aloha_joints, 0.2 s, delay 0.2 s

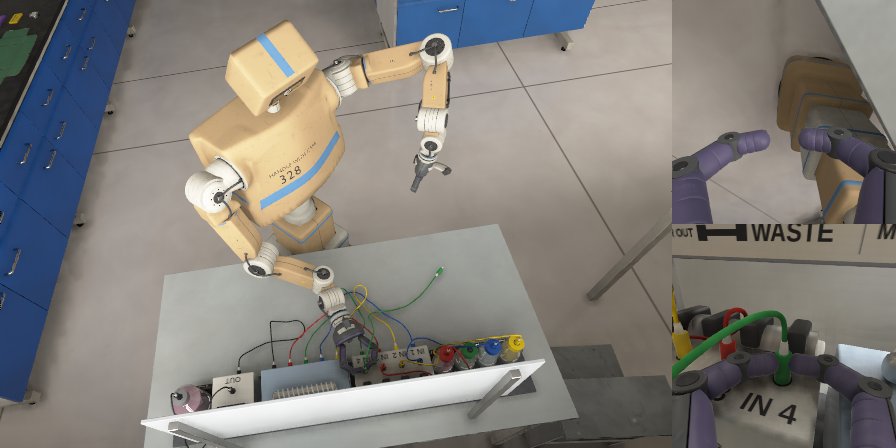R joints 15 1 -29 66 53 -2 104, 569 -323 126, 90 -44 -4, -44 -90 1, 6, tips 0 -12 130, 0 11 131. L joints 112 38 -126 112 -64 15 -97, 332 285 166, -13 -3 -99, 21 -98 0, 21, tips 0 19 130, 0 -19 131. Torso joints 566. Base. Camera 781 -539 1312, -41 38 -83, 77 64 -9
[1.959, 0.663, -2.194, 1.963, -1.125, 0.265, -1.700, 0.17, 0.000, 0.019, 0.130, 0.000, -0.019, 0.131, 0.269, 0.016, -0.514, 1.147, 0.930, -0.028, 1.815, 0.05, 0.000, -0.012, 0.130, 0.000, 0.011, 0.131, 0.566, 0.000, 0.000, 0.000]

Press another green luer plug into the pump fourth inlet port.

[1.832, 0.427, -2.158, 2.043, -1.074, 0.120, -1.770, 0.17, 0.000, 0.020, 0.130, 0.000, -0.019, 0.131, 0.271, 0.015, -0.513, 1.144, 0.927, -0.031, 1.815, 0.19, 0.000, -0.022, 0.130, 0.000, 0.020, 0.130, 0.567, 0.000, 0.000, 0.000]
